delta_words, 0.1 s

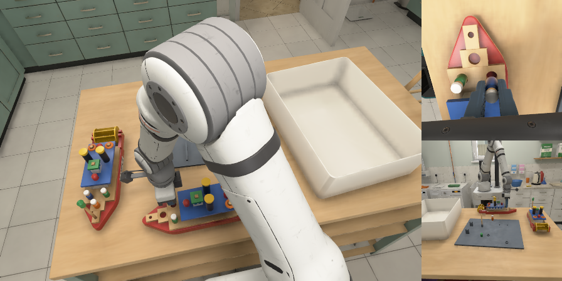R -151 712 339, 0 100 0, -20 0 98, 16. Base. Camera 796, -4 79 61, 100 5 0

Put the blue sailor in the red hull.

R right 1 down 13 near 1 tipaway 0 close 16 B500500500
